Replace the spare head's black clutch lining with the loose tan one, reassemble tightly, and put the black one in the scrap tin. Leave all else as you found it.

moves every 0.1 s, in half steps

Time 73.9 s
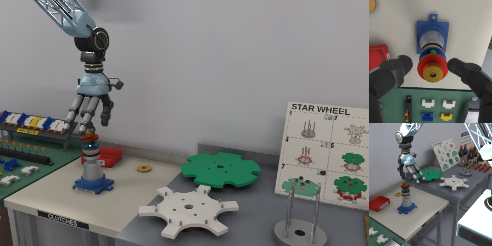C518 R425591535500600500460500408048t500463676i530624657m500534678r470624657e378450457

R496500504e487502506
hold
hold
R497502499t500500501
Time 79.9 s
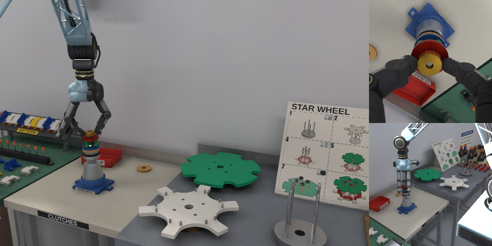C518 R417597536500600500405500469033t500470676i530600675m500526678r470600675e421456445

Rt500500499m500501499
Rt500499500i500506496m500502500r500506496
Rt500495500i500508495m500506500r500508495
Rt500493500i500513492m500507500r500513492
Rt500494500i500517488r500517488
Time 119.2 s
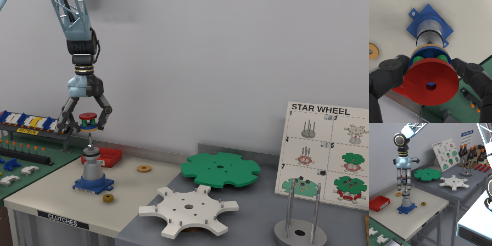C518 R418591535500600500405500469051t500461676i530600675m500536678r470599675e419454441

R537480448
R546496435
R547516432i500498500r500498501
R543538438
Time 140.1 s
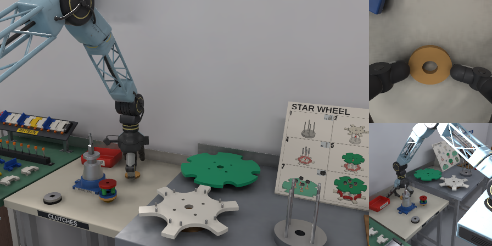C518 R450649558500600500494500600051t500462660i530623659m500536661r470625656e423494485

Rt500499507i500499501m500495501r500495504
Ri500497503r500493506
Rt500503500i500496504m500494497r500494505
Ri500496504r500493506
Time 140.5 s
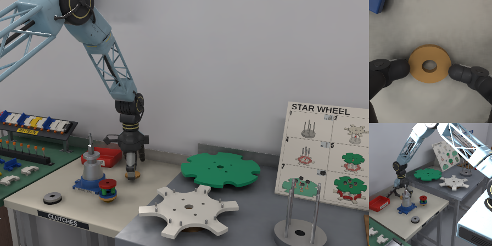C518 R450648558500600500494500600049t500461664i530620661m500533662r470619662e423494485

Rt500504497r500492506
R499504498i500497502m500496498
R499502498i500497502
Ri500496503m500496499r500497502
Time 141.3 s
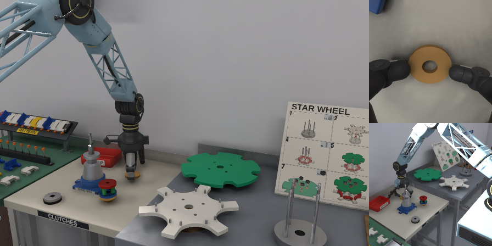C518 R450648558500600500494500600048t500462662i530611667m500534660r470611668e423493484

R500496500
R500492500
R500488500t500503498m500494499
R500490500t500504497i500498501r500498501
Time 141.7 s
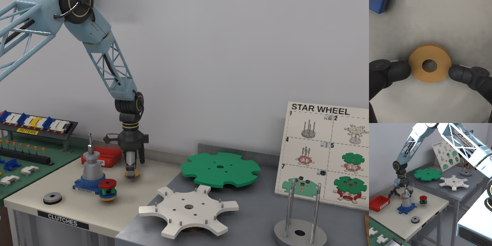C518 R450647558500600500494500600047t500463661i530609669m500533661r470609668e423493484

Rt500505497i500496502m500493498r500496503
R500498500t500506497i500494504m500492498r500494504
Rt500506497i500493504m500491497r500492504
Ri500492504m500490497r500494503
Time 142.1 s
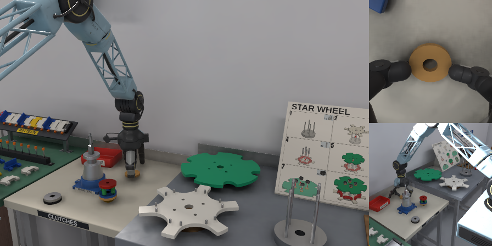C518 R450646558500600500494500600047t500463660i530602673m500533661r470602673e423492484

R500494500i500494503r500495503
R499484498i500495503r500495503
R496468497500494500500
R493456495500478500500
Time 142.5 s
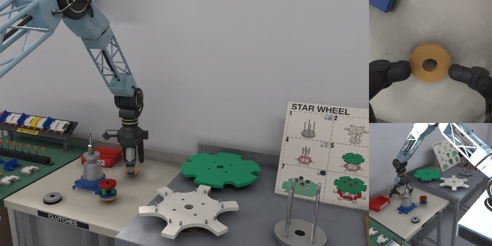C518 R449642557500600500491500600047t500463660i530597676m500533661r470597676e422490483

R488440493500462500500
R483420488500448500500
R477404485498438501500
R476396483498434501500
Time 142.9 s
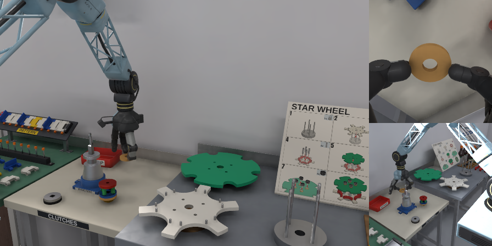C518 R446626555500600500455500589047t500463660i530596676m500533661r470596676e422480474

R476394483498432501500
R474394484498432501500
R474394484498432501500
R475396486498432501500
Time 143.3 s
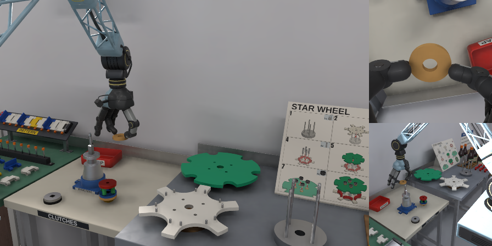C518 R440604552501600500419500558047t500463660i530596676m500533661r470596676e421468461

R471404483498432501500
R464420478498432501500
R451444469498434501500
R431468456498434501500
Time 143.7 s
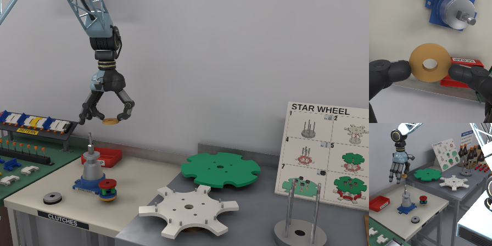C518 R432590546500600500401500514047t500463660i530596676m500533661r470596676e419459450

R422492451498436501500e493472459
R426516454498440501500
R444530463499450503500
R462532477499466503500
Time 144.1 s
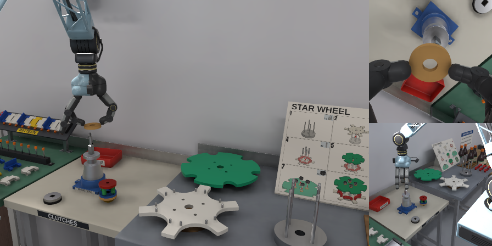C518 R419593538500600500403500474047t500463660i530596676m500533661r470596676e418455444

R480520487501480502500
hold
R500502500
hold
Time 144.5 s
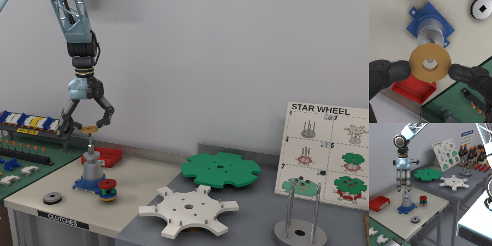C518 R417595537500600501405500469047t500463660i530596676m500533661r470596676e419455444

hold
R498510501497500499500
R498522501
R498542501499500498500
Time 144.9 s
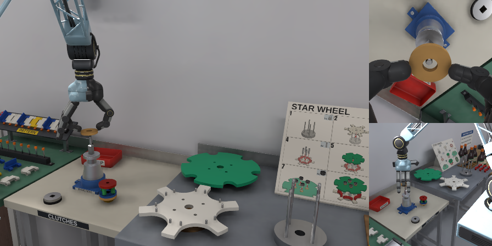C518 R417597537500600499405500469047t500463660i530596676m500533661r470596676e420456446

R502554499
R499554498
R500544500
R500536500
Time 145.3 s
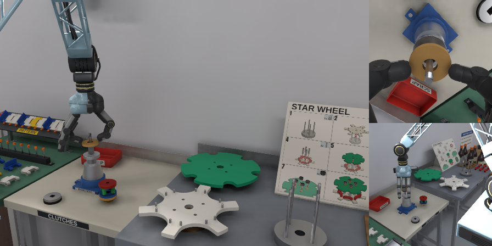C518 R417608537501600499405500469047t500463660i530596676m500533661r470596676e422460451

R500532500
R500530500
R500528500
R500524500
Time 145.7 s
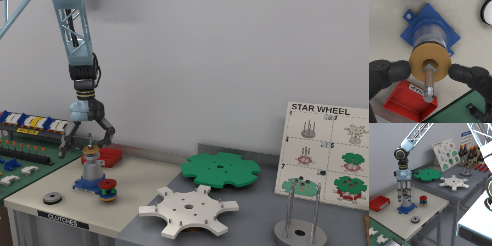C518 R417614537501600500405500469047t500463660i530596676m500533661r470596676e423463454

R500522500t500504498m500492497
Rt500501499m500497499
Rt500500501m500500501
Rt500499502m500501502
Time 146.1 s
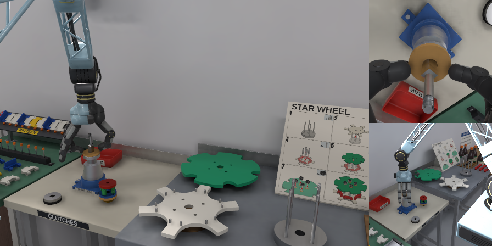C518 R417616537501600500405500469047t500463659i530596676m500533661r470596676e423465456

R500496500t500500501m500500501
R500496500t500498503i500509495m500503503r500509495
R500494500t500494508i500517490m500507508r500517490
Rt500492510i500517490m500509510r500521487
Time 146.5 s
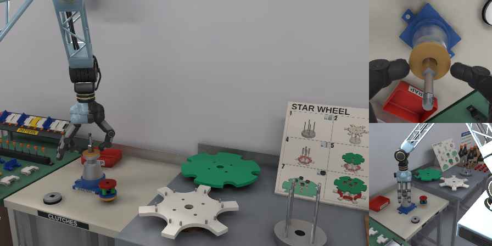C518 R417615537501600500405500469056t500459665i530607670m500538668r470607670e423464455

Rt500494508i500516489m500507508r500516489
Ri500513490r500513490
Rt500497502i500510492r500508493
Rt500499500i500507494
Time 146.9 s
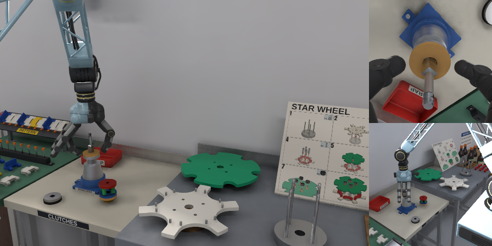C518 R417615537501600500405500469067t500453672i530622659m500544673r470622659e423464455

Rt500498501m500502501
Rt500488505m500513505r500502499
Rt500471507m500530507
Rt500463504m500535505
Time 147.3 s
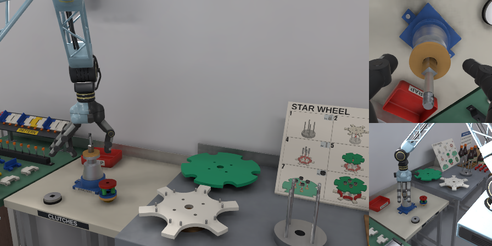C518 R417615537501600500405500469105t500435678i530624657m500563680r470625657e423464455

Rt500467500m500530501
Rt500481497m500521497
Rt500490497
Rt500494498
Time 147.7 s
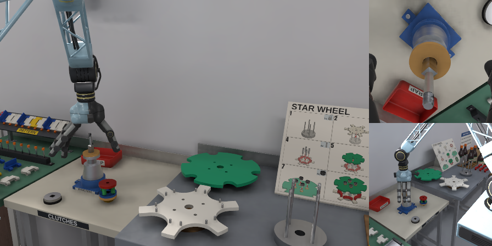C518 R417615537501600500405500469152t500411677i530624657m500590678r470625657e423464455

Rt500496499
R500494500t500502499m500496500
R500482500t500507500m500492500
R500458500501500502500t500510500m500490500
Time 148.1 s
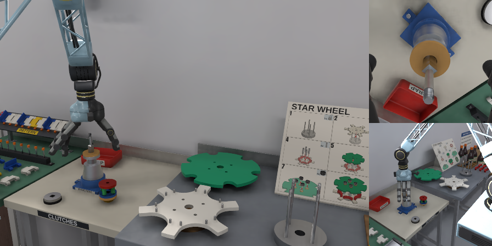C518 R417613537501600500405500469148t500413676i530624657m500584678r470625657e423464454

R500434500t500510500m500490500
R498416496t500510500m500490500
R495412494t500508500m500489500
R484422486t500507499m500489500
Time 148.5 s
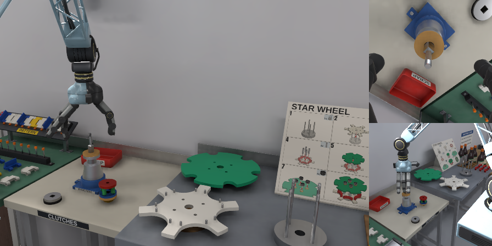C518 R416596536500600500405500469124t500424677i530624657m500571678r470625657e420456446

R469440473t500506499m500489500
R454462456t500506499m500489500
R436482443t500507500m500489500
R426500432t500508500m500488500
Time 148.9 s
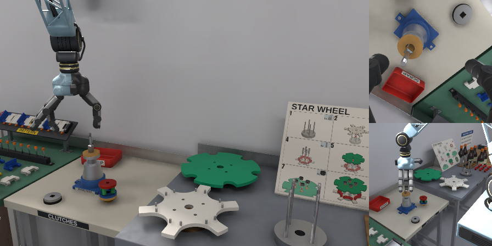C518 R406590526500600500405500469104t500431676i530624657m500558678r470625657e411449437

R422514427t500509500m500488500
R430536434t500509500m500488500
R446562449t500509500m500495500
R465588466t500509500m500495500
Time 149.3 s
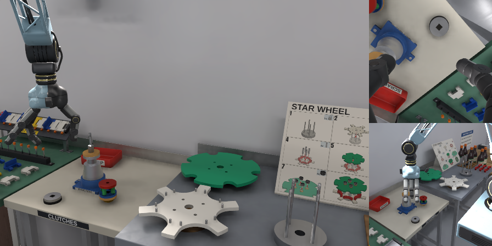C518 R393599514500600500405501469084t500440676i530624657m500547678r470625657e404445434

R480602481t500509500m500496500
R488610488t500509500
R491612491t500509500
R492608493t500501500m500497500
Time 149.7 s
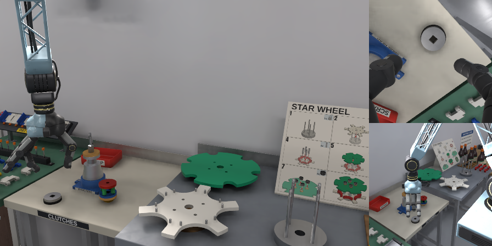C518 R391621512500600499405500469071t500450676i530624657m500544678r470625657e408453449

R492600493t500503500i500497503m500492499r500497502
R495582494i500501500m500499500r500500499
R497556495t500505500m500502500r500501499
R499528498i500501499
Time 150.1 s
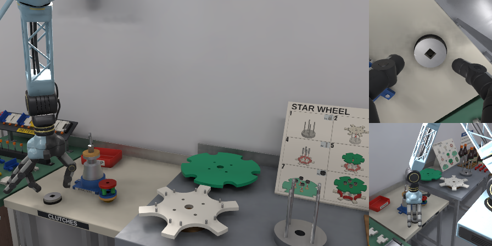C518 R390636511500600500405500469066t500452676i530624657m500542678r470624657e408462463

R499510498
Rm500501500
Ri500502498
hold
R501500502
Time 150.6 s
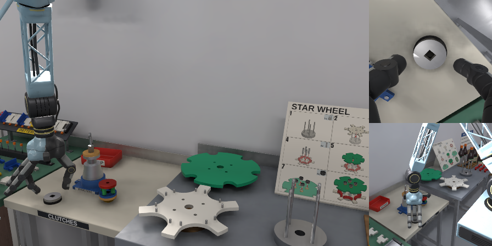C518 R389637510500600500405500469066t500454676i530623659m500543678r470625657e407463465

R501506502
R500514500
R500526500499500503500
R500534500
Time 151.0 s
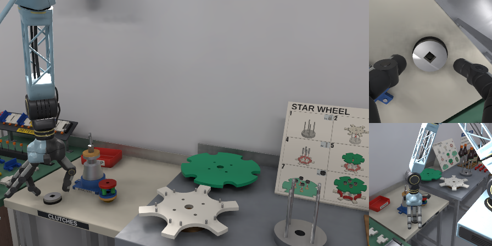C518 R389640511499600500405499469066t500454676i530623659m500543678r470625657e407465467

R502532499
R500522500t500502500i500502498m500498500
Rt500505500m500495500
Rt500509500m500491500
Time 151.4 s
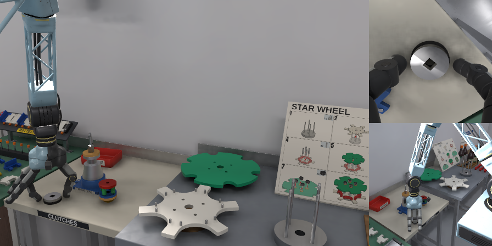C518 R389644511499600499405499469063t500455676i530623659m500542678r470625657e407468471

Rt500511500m500489500
Rt500503499i500502498m500497499r500499501
Rt500505498i500499500m500493498r500495504
Rt500508498i500496503m500487497r500493506
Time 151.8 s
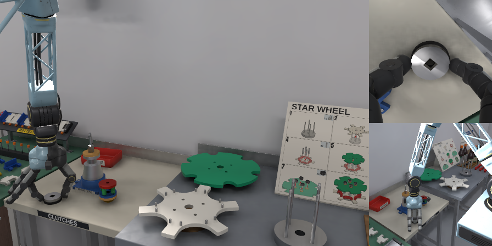C518 R389644511499600499405499469051t500461676i530621660m500536678r470624658e407468471

Rt500509498i500493506m500485497r500493506
Rt500510498i500494505m500485497r500492506
Ri500495503r500492506
R500492500i500495503r500492506
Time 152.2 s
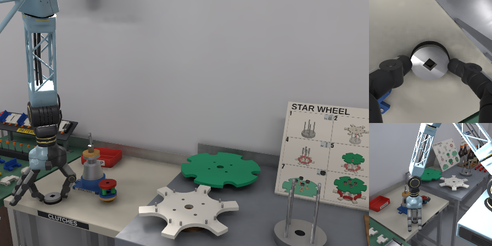C518 R389644511499600499405499469049t500462676i530613667m500534678r470616664e407468471

R500480500i500497502r500492505
R503462501501500497500t500510498r500492505
R507446505r500492505
R511428513i500503498r500492505
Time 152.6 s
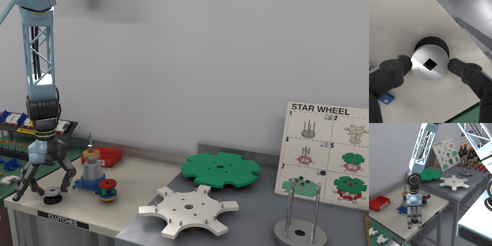C518 R390639511500600500405500469048t500462676i530605672m500534678r470606671e407463465

R520408519500502500500m500485496r500493504
R526394521
R524388522
R525390523498502501500
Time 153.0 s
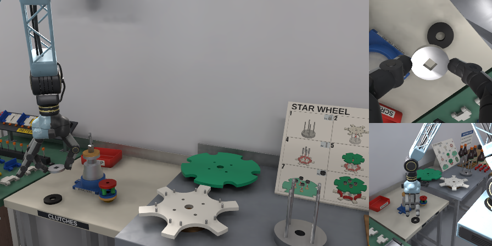C518 R394618515500600500405500470048t500463676i530605672m500534678r470599675e410454449

R526390525r500498501
R529396528
R537404535500502500500
R553426549
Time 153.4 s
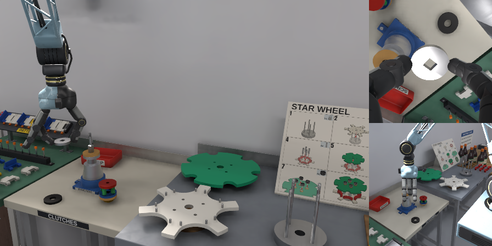C518 R399599520500600500404500470048t500463676i530605672m500534678r470597676e409448437

R570454564500502500500
R573480566500502500500
R567498558
R548508543
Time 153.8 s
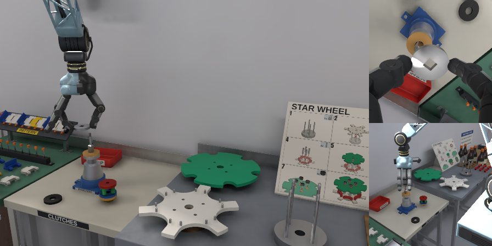C518 R414590533500600500404500472048t500462676i530605672m500534678r470597676e416452440

R528518524
R510518511
hold
hold
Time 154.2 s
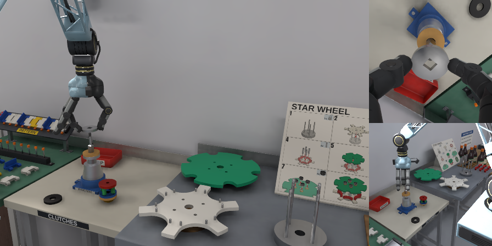C518 R417593537500600500404500472048t500462676i530605672m500534678r470597676e418455444

hold
R499510498499504503500
R499522498497508504500
R500540500
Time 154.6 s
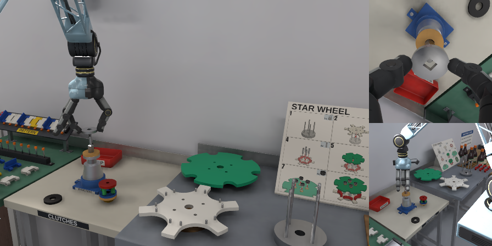C518 R417594537499600499404499474048t500463676i530605672m500534678r470597676e419456445

R500550500
R499552498
R500544500
R500534500
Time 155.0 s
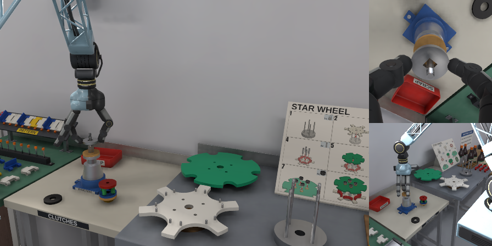C518 R417605537498600498403498475048t500462676i530605672m500534678r470597676e422460450

R499528498
R501524497
R500524500
R500522500
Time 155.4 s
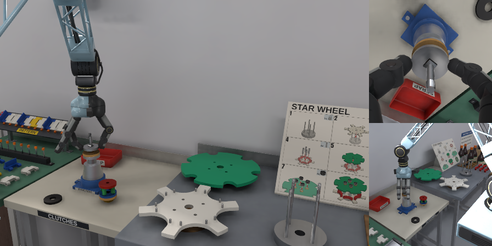C518 R417610537499600499403498475048t500462676i530605672m500534678r470597676e423462453

R500520500t500507499i500502499m500489498
Rt500502499i500501500m500496499
Rt500499500m500501500
hold
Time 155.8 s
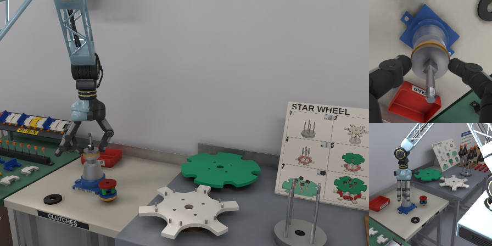C518 R417613537499600499403498475051t500461676i530605672m500535678r470597676e424464454

Rt500499500m500501500
Rt500499500
Rt500497500i500502499m500503500r500502499
Rt500492500i500508495m500508500r500510494
Ri500512492r500516490
Rt500496500i500509493m500505500r500520487
